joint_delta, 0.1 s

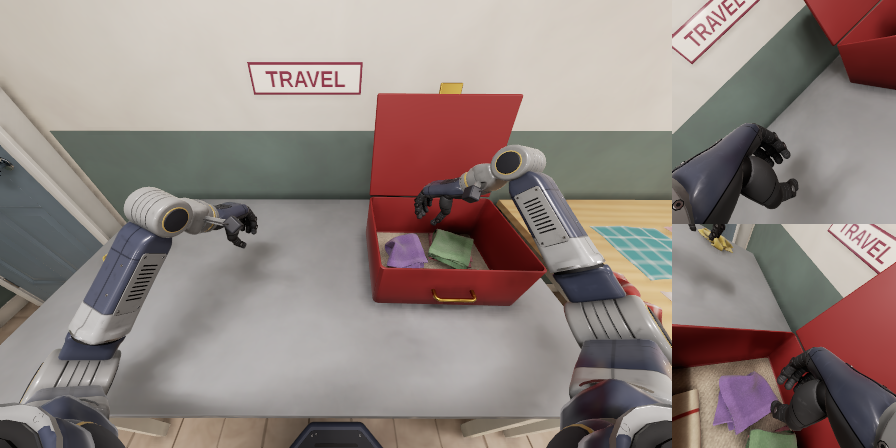R joints 47 72 -54 74 78 -82 -26, 593 -255 999, 3 2 -100, 73 68 4, 24, tips 15 27 124, 21 66 125, 4 66 125, -13 67 122, -28 69 109. L joints 54 56 -54 107 48 -86 13, 530 233 987, 13 -4 -99, -96 25 -13, 30, tips 15 -24 124, 21 -69 125, 4 -70 125, -12 -70 121, -27 -72 109. Torso joints 537. Base. Head 0 42. Camera 118 0 1405, 74 0 -67, 0 -100 0

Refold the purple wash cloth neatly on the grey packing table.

R483499487477532491429499t500500500i500500500m500500500r500499500l500500500 L501499499500499501499499t500501500i500499500m500500500r500500500l500500500 B500500500
